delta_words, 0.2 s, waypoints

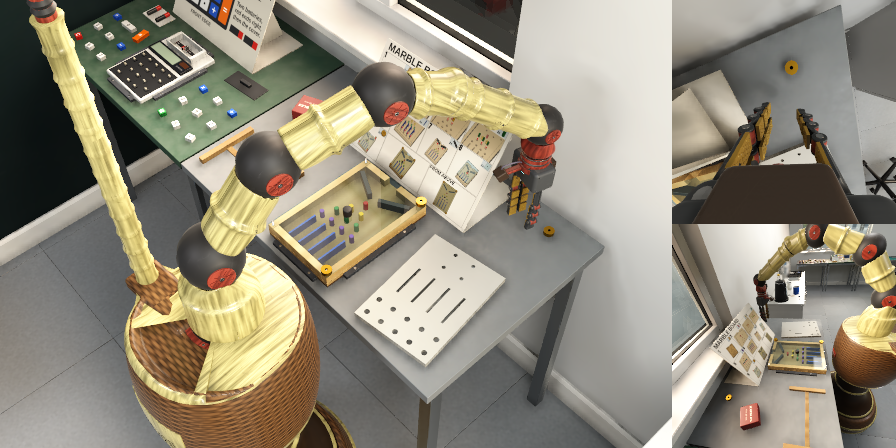R 353 1405 1176, -1 100 1, 39 1 -92, 41. Camera 1499, -4 77 64, 100 5 0

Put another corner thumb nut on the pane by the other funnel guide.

R right 51 down 6 away 10 ccw 12 tipright 1
